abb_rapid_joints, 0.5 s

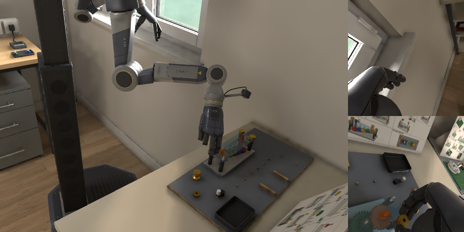R joints 59 12 -26 83 -31 -91 84, 307 -522 89, 0 1 -100, -48 -88 0, 15, tips 17 33 123, 23 63 124, 6 62 124, -10 40 61, -21 40 55. L joints -91 -39 77 137 34 -93 20, 315 178 253, -16 6 -98, -92 34 18, 96, tips 15 12 123, 21 -106 124, 4 -106 125, -13 -107 122, -28 -104 102. Torso joints 733. Base. Camera -163 -1142 671, 39 76 -53, 91 -41 8
T_ROB_R: MoveAbsJ [59.5,12.4,-26.4,82.9,-31.1,-90.6,84.0], vmax, fine, tool0;
T_ROB_R: g_MoveTo 14.6;
T_ROB_R: Set_thumb [16.8,32.7,123.1];
T_ROB_R: Set_index [22.9,62.7,124.1];
T_ROB_R: Set_middle [5.9,62.0,123.9];
T_ROB_R: Set_ring [-10.0,40.4,61.2];
T_ROB_R: Set_little [-20.9,40.1,55.4];
T_ROB_L: MoveAbsJ [-91.5,-39.1,76.9,136.8,34.0,-92.6,19.8], vmax, fine, tool0;
T_ROB_L: g_MoveTo 96.0;
T_ROB_L: Set_thumb [15.0,12.1,123.1];
T_ROB_L: Set_index [21.1,-105.7,124.2];
T_ROB_L: Set_middle [4.0,-106.2,125.3];
T_ROB_L: Set_ring [-12.5,-106.9,121.6];
T_ROB_L: Set_little [-28.1,-104.4,102.2];
Set_torso [733.3];
Set_base [0.0,0.0,0.0];

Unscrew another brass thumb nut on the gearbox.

T_ROB_R: MoveAbsJ [70.8,-0.6,-20.1,95.2,-14.3,-60.3,24.1], vmax, fine, tool0;
T_ROB_R: g_MoveTo 0.3;
T_ROB_R: Set_thumb [16.3,37.3,122.4];
T_ROB_R: Set_index [23.1,60.7,123.8];
T_ROB_R: Set_middle [6.0,60.0,123.5];
T_ROB_R: Set_ring [-9.8,40.3,58.9];
T_ROB_R: Set_little [-21.1,40.4,52.8];
T_ROB_L: MoveAbsJ [-91.6,-39.0,77.0,136.7,34.0,-92.6,19.8], vmax, fine, tool0;
